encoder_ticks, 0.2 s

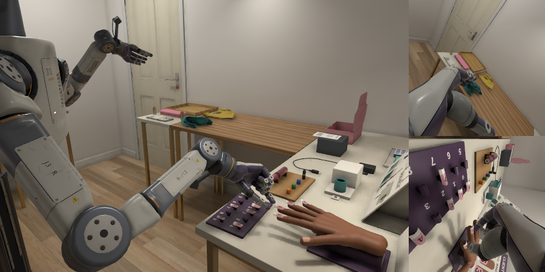R joints 31 29 -42 98 -3 -64 -15, 653 -226 80, 48 -63 -60, 75 66 -9, 14, tips 15 27 125, 15 67 126, 7 44 74, -10 41 66, -22 39 59. L joints -19 67 59 137 32 -96 129, 419 543 464, 94 10 -34, 12 -99 6, 96, tips 15 12 123, 21 -106 124, 4 -106 125, -13 -107 122, -28 -104 102. Torso joints 700. Base. Camera 318 -798 467, 25 92 -29, 96 -27 -2
2404,2375,1569,3157,2016,1315,1876,14,15,27,125,15,67,126,7,44,74,-10,41,66,-22,39,59,1834,2814,2714,3605,2413,958,3514,96,15,12,123,21,-106,124,4,-106,125,-13,-107,122,-28,-104,102,700,0,0,2048

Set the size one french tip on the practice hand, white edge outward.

2394,2293,1551,3125,1915,1310,1940,14,15,27,125,15,67,126,6,44,73,-10,40,65,-21,39,59,1834,2814,2714,3605,2413,958,3514,96,15,12,123,21,-106,124,4,-106,125,-13,-107,122,-28,-104,102,700,0,0,2048
